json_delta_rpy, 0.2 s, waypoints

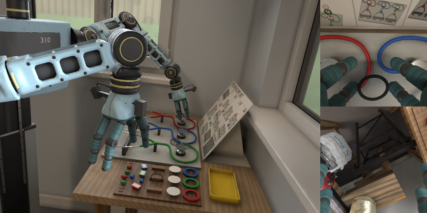R 535 -69 244, 0 0 -100, 0 100 0, 112, tips 19 -66 131, 19 66 131, -19 66 131, -19 -66 131. L 327 649 88, 32 16 -94, 47 -88 1, 40, tips 19 28 131, 19 -28 131, -19 -28 131, -19 28 131. Base. Camera 868 -474 522, -49 81 -31, 83 54 9

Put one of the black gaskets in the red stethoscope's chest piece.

{"right": {"position": {"x": 0.1, "y": -0.2, "z": 0.0}, "rotation": {"roll": 0.0, "pitch": -0.1, "yaw": 0.0}}, "left": {"position": {"x": -24.2, "y": 60.5, "z": -6.4}, "rotation": {"roll": 3.2, "pitch": -5.0, "yaw": -0.1}, "index": {"index_x": 0.0, "index_y": 0.5, "index_z": -0.6}, "middle": {"middle_x": 0.0, "middle_y": 3.2, "middle_z": -0.6}, "ring": {"ring_x": 0.0, "ring_y": -3.2, "ring_z": -0.9}}, "base": {"forward": 0.1, "left": -0.1, "turn_left": 0.0}}
